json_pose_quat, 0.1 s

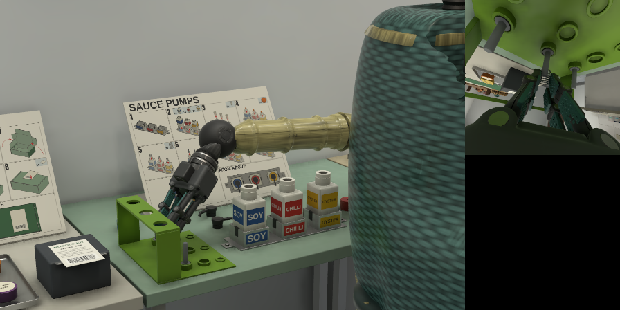R 537 296 78, -29 69 -66, -93 -36 3, 17. Camera -858 918 660, 84 -47 -27, -49 -87 -1
{"arm": {"position": [0.537, 0.296, 0.078], "rotation": [0.222, -0.748, 0.521, 0.347], "gripper": 0.017}}

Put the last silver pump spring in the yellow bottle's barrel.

{"arm": {"position": [0.526, 0.297, 0.079], "gripper": 0.000}}
